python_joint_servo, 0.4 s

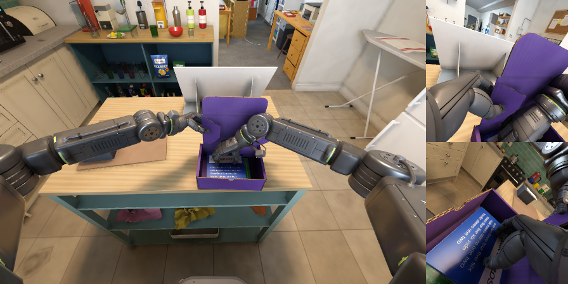R joints 67 35 -79 89 96 -58 -45, 506 -47 902, 0 1 -100, 0 100 1, 48, tips 12 9 104, 18 70 105, 3 70 105, -11 70 102, -23 72 92. L joints 74 45 -87 102 74 -19 73, 560 18 1022, -10 -84 -53, -99 12 0, 9, tips 12 -29 104, 17 -50 105, 3 -50 106, -10 -50 102, -23 -46 92. Torso joints 744. Base. Head 0 47. Camera 132 2 1414, 68 0 -73, 0 -100 0
right.servo_j([1.161, 0.605, -1.374, 1.550, 1.681, -1.019, -0.791])
right.gripper.move(0.048)
right.move_thumb(0.012, 0.009, 0.104)
right.move_index(0.018, 0.070, 0.105)
right.move_middle(0.003, 0.070, 0.105)
right.move_ring(-0.011, 0.070, 0.102)
right.move_little(-0.023, 0.072, 0.092)
left.servo_j([1.300, 0.791, -1.523, 1.773, 1.288, -0.336, 1.274])
left.gripper.move(0.009)
left.move_thumb(0.012, -0.029, 0.104)
left.move_index(0.017, -0.050, 0.105)
left.move_middle(0.003, -0.050, 0.106)
left.move_ring(-0.010, -0.050, 0.102)
left.move_little(-0.023, -0.046, 0.092)
torso.move(0.744)
base.move(0.000, 0.000, 0.000)
head.move(0.001, 0.819)

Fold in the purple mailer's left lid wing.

right.servo_j([1.152, 0.606, -1.377, 1.541, 1.680, -1.014, -0.799])
right.gripper.move(0.050)
right.move_thumb(0.013, 0.007, 0.105)
right.move_middle(0.004, 0.068, 0.106)
right.move_ring(-0.011, 0.069, 0.102)
right.move_little(-0.023, 0.072, 0.091)
left.servo_j([1.304, 0.781, -1.533, 1.784, 1.325, -0.330, 1.234])
left.gripper.move(0.042)
left.move_thumb(0.013, -0.008, 0.104)
left.move_index(0.017, -0.072, 0.105)
left.move_middle(0.004, -0.068, 0.104)
left.move_ring(-0.010, -0.065, 0.102)
left.move_little(-0.022, -0.071, 0.091)
